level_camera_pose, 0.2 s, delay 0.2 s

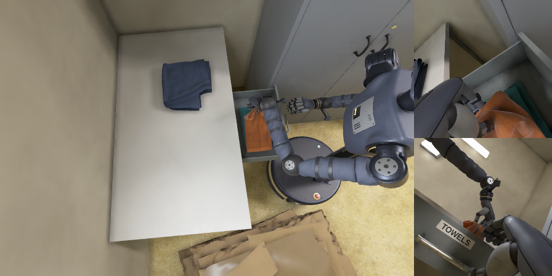R 481 1276 615, -85 50 -14, -49 -87 -8, 57, tips 15 11 125, 21 83 125, 4 83 126, -13 83 121, -28 85 109. L 263 1224 610, -1 99 -11, 24 -11 -96, 6, tips 14 -27 123, 21 -47 125, 4 -47 126, -13 -47 122, -28 -49 109. Base. Camera 2025, -2 94 33, 100 2 0
R620819404415550486451413492057t500500500i500500500m500500500r500500500l500500500 L566806402499599489524489404006t500500500i500500500m500500500r500500500l500500500 B500500500

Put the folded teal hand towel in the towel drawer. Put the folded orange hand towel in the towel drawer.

Rr500501500 L565817409500599483525484404000t506458480i497523487m501513492
